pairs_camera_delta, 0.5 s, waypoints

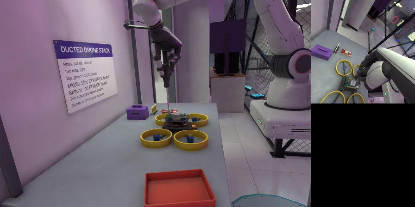R 41 -141 830, 8 97 23, 53 -24 81, 25, tips 22 44 176, 33 89 177, 8 92 177, -14 61 80, -31 59 72. Base. Camera 1215, -8 -97 -25

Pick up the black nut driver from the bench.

position x=-1 y=-6 z=-2 grip=-15 thumb thumb_x=-1 thumb_y=+14 thumb_z=-4 index index_x=-1 index_y=-3 index_z=-1 middle middle_x=+0 middle_y=-10 middle_z=-4 ring ring_x=-1 ring_y=+0 ring_z=-1 little little_x=+1 little_y=+0 little_z=+1 | base forward=+0 left=+0 turn_left=+0.0
